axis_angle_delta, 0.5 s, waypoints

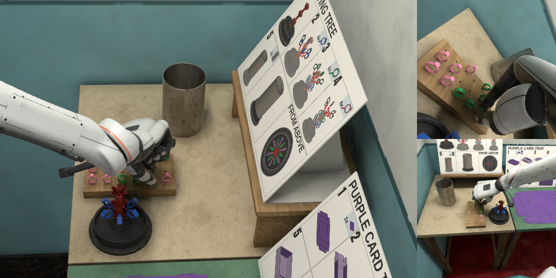R 664 -18 53, 35 -11 -93, 52 85 9, 0, tips 22 56 177, 24 76 179, 9 62 106, -14 57 93, -31 56 84. Base. Camera 134 -906 1157, 44 57 -69, 83 -56 6

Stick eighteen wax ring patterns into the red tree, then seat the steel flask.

position: 0.0 0.0 3.2; thumb: 0.0 0.7 -0.3; index: 0.1 -0.9 -0.3; middle: 0.0 -0.1 -0.9; ring: -0.1 0.0 -0.7; little: 0.2 0.1 -0.5
base: 0.0 0.0 0.0
